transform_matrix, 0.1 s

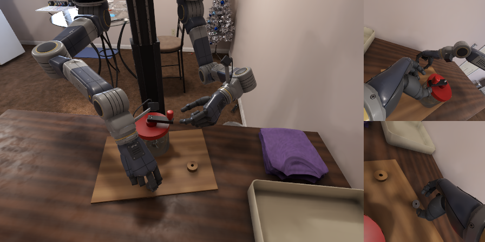R 707 -121 72, 0 0 -100, 94 34 0, 44, tips 15 17 124, 24 76 125, 6 76 125, -10 40 66, -21 39 60. L 583 24 172, -32 -85 -41, -93 36 0, 25, tips 14 -19 124, 15 -74 125, 6 -44 74, -10 -40 66, -21 -39 60. Base. Camera 1004 -111 556, -70 21 -68, 29 96 0
right matrix: -0.339 0.941 -0.003 0.707 0.941 0.339 -0.001 -0.121 0.000 -0.003 -1.000 0.072; gripper: 0.044; thumb: 0.015 0.017 0.124; index: 0.024 0.076 0.125; middle: 0.006 0.076 0.125; ring: -0.010 0.040 0.066; little: -0.021 0.039 0.060
left matrix: -0.148 -0.935 -0.323 0.583 -0.378 0.355 -0.855 0.024 0.914 -0.005 -0.406 0.172; gripper: 0.025; thumb: 0.014 -0.019 0.124; index: 0.015 -0.074 0.125; middle: 0.006 -0.044 0.074; ring: -0.010 -0.040 0.066; little: -0.021 -0.039 0.060
base: 0.000 0.000 0.000

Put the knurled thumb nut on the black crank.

right matrix: -0.343 0.939 0.000 0.708 0.939 0.343 0.001 -0.121 0.000 0.001 -1.000 0.068; ring: -0.010 0.040 0.065
left matrix: -0.149 -0.935 -0.323 0.582 -0.378 0.356 -0.855 0.025 0.914 -0.005 -0.406 0.172; thumb: 0.015 -0.019 0.124
